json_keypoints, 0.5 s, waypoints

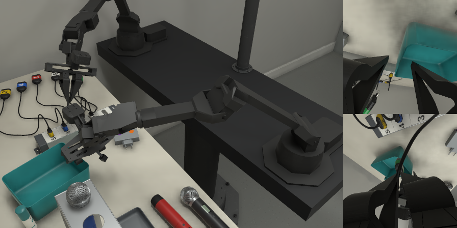R 543 -52 192, 44 44 -78, -90 21 -39, 4. L 592 94 94, 13 -51 -85, 99 13 7, 42. Camera 800 783 812, -47 -60 -64, -78 62 0
{"right": {"points": [489.6, -105.1, 286.2, 553.8, -54.9, 197.2, 532.0, -49.9, 187.7]}, "left": {"points": [576.4, 155.8, 195.8, 622.3, 98.0, 96.3, 561.0, 90.1, 91.8]}}

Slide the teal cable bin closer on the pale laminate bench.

{"right": {"points": [489.8, -104.9, 286.0, 551.9, -54.2, 196.1, 533.9, -50.0, 188.3]}, "left": {"points": [578.7, 138.6, 172.8, 604.2, 77.5, 72.2, 584.4, 75.0, 70.7]}}
